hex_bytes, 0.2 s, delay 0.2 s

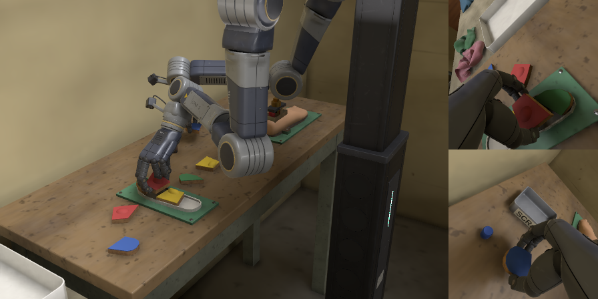R -107 593 1454, 0 100 0, 36 0 93, 42, tips 15 17 124, 24 74 125, 6 74 126, -11 43 56, -22 42 50. L -183 598 1092, 1 100 -1, 61 0 79, 52, tips 15 -13 124, 24 -80 126, 6 -79 125, -11 -43 56, -22 -42 51. Base. Camera 645, -1 42 91, 100 2 0

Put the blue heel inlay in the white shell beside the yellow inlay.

800800800800800800B6B8008008008008008008008008008008008008008008008067FB8057A36CC8389C6800800800800800800800800800800800800800800800800800800
